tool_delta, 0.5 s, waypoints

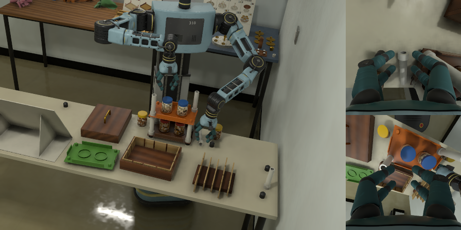R 54 942 1618, 0 100 0, 99 0 16, 34, tips 19 -25 131, 19 25 131, -19 25 131, -19 -25 131. L 259 1195 1566, -16 99 -3, -99 -16 2, 34, tips 18 25 131, 19 -25 131, -19 -25 131, -19 25 131. Base. Camera 1247, 5 56 82, 100 -9 0

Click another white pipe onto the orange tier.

R500500500500500500501t500500500i500501500m500499500r500500500 L500500533499500501499i500500500m500500500r500500500 B500500500
